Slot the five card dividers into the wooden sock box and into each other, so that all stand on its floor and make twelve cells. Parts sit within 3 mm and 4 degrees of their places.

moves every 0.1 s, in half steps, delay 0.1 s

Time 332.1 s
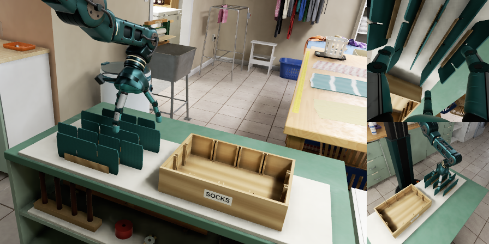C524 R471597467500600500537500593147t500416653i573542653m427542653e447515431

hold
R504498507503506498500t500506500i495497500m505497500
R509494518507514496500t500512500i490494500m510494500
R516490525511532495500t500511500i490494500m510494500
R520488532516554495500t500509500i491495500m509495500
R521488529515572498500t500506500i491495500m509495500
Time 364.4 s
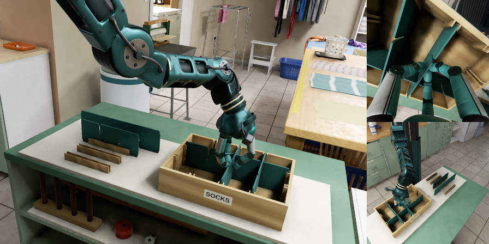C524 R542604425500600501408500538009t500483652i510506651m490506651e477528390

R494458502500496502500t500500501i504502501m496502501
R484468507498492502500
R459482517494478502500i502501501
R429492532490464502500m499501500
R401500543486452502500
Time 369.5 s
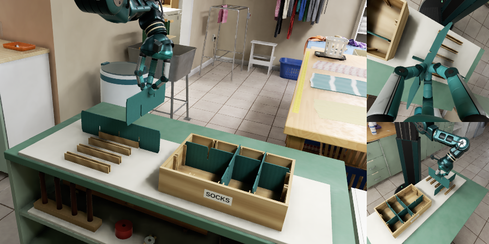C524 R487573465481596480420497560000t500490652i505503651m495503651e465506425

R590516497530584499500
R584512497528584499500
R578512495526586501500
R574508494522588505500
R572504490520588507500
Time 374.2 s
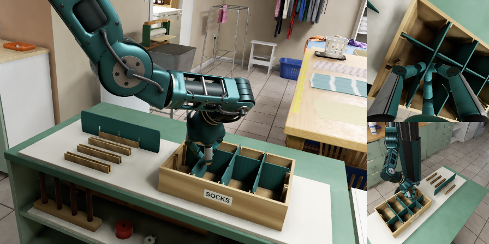C524 R527605431513594533592501461005t500486653i508504651m492505651e479532377

Rt500495499i506503501m494503500
R500490500t500497500m495503501
R500470500t500500501i503502501
R496454504500492500500i502501501
R492454512498476500500
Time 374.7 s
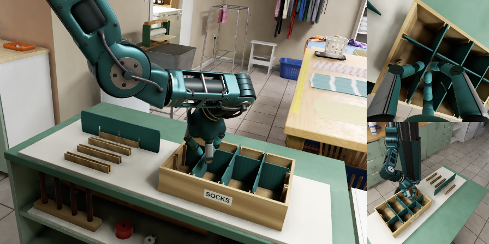C524 R526600431512593533593501462016t500483653i514508652m486508652e478533377

R489466522496456500500t500501500
R485482539494434498500
R478494549494420494500
R470502553494412488500
R460504549493410484500
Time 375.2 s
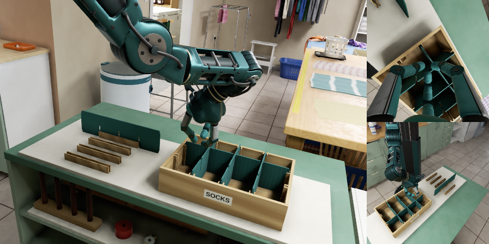C524 R521596441497595532598496521016t500483653i514508652m486508652e487521391

R451504546495410480500
R447504540497410480500
R445504534495410482500
R443502532493410484500
R441502528492410486500
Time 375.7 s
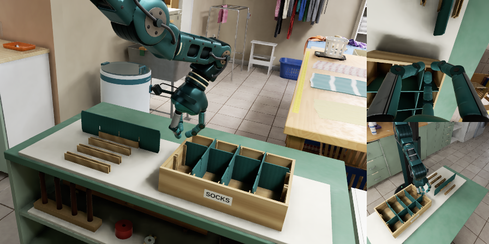C524 R507597451490597522549485586016t500484653i514508652m486508652e481516407

R439498524490410488500
R437494518486410492500
R435490516482410495500
R435488518482410495500
R439490528486410494500
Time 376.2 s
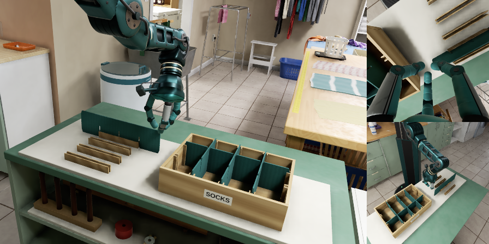C524 R492595455487599502477495597016t500484653i514508652m486508652e470515415

R447498544494410492500
R454502560502408494500
R454504564508410496500
R452502562510410496500
R450504552510410496500
